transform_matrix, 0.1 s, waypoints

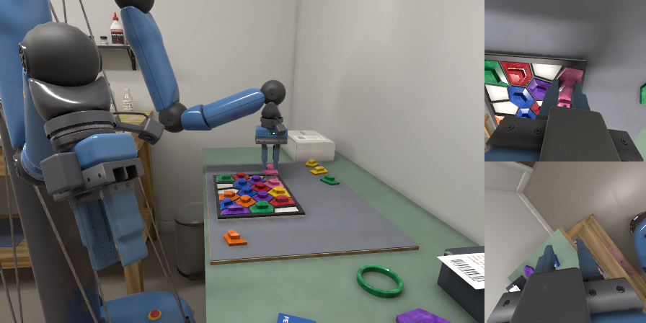R 358 -449 177, 34 -27 -90, -88 26 -41, 39. L 487 211 66, -1 1 -100, 99 16 0, 24. Base. Camera 532 -714 377, -14 94 -31, 99 15 1
right matrix: -0.346 -0.876 0.336 0.358 -0.926 0.260 -0.275 -0.449 0.153 -0.407 -0.901 0.177; gripper: 0.039
left matrix: -0.158 0.987 -0.006 0.487 0.987 0.158 0.007 0.211 0.008 -0.004 -1.000 0.066; gripper: 0.024
base: 0.000 0.000 0.000

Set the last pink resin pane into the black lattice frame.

right matrix: -0.350 -0.875 0.334 0.359 -0.923 0.262 -0.281 -0.449 0.159 -0.407 -0.900 0.178
left matrix: -0.254 0.967 -0.003 0.490 0.967 0.254 0.006 0.206 0.007 -0.001 -1.000 0.063; gripper: 0.001
base: 0.000 0.000 -0.001
